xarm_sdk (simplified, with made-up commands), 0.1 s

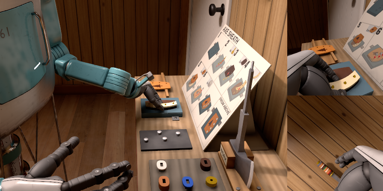R 416 -239 253, 45 89 9, 89 -45 5, 96, tips 15 -12 123, 21 106 124, 4 106 125. L 402 336 37, 62 19 -76, 28 -96 -1, 10, tips 15 -29 124, 15 -64 125, 7 -44 63. Base. Camera 584 -595 552, -22 86 -45, 97 25 -1
right.set_servo_cartesian([415.6, -239.1, 252.7, 27.6, -84.4, -144.4])
right.set_gripper_position(850)
right.move_thumb(15.0, -12.0, 123.1)
right.move_index(21.2, 105.6, 124.3)
right.move_middle(4.0, 106.3, 125.3)
left.set_servo_cartesian([401.7, 335.7, 37.4, -179.3, -40.4, 15.5])
left.set_gripper_position(88)
left.move_thumb(15.2, -29.3, 124.1)
left.move_index(15.1, -64.3, 124.9)
left.move_middle(6.6, -44.3, 63.3)
base.move(0.0, 0.0, 0.0)

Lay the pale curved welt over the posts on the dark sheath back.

right.set_servo_cartesian([415.6, -239.0, 252.8, 27.7, -84.4, -144.4])
left.set_servo_cartesian([401.7, 335.7, 40.8, -179.4, -40.4, 15.6])
left.set_gripper_position(112)
left.move_thumb(15.2, -27.3, 124.1)
left.move_index(15.2, -66.7, 124.8)
base.move(-0.2, 0.1, 0.0)
